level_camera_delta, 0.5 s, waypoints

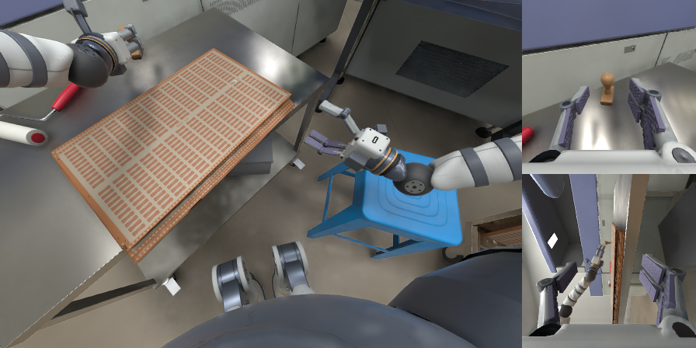R 133 336 272, -79 0 62, 0 100 0, 100. L -378 286 513, -24 31 92, 97 0 25, 65. Camera 952, 0 92 39, 100 0 0

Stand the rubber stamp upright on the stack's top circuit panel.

R500500500500500500500 L499500500500500500500
